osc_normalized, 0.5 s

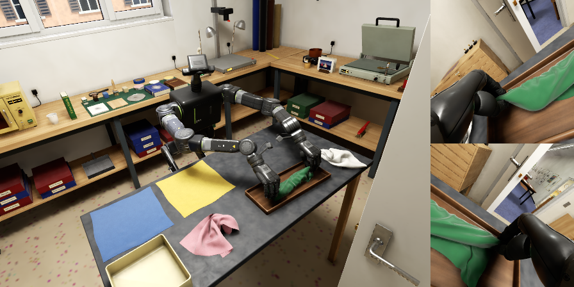R 791 -116 42, 24 -1 -97, 97 -5 24, 0, tips 16 38 125, 21 52 126, 6 49 126, -12 47 122, -28 49 110. L 795 125 45, 24 -1 -97, -97 6 -24, 0, tips 15 -40 125, 21 -53 126, 3 -49 126, -13 -47 122, -27 -48 110. Base. Camera 1319 -738 823, -70 46 -54, 59 80 -8

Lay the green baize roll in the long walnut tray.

[-0.019, 0.007, -0.049, 0.004, 0.045, 0.000, 1.00, 0.000, 0.000, 0.000, 0.000, 0.000, 0.000, 0.000, 0.000, 0.000, 0.000, 0.000, 0.000, 0.000, 0.000, 0.000, -0.010, -0.001, -0.056, -0.004, 0.048, -0.001, 1.00, 0.000, 0.000, 0.000, 0.000, 0.000, 0.000, 0.000, 0.000, 0.000, 0.000, 0.000, 0.000, 0.000, 0.000, 0.000, 0.000, 0.000, 0.000]
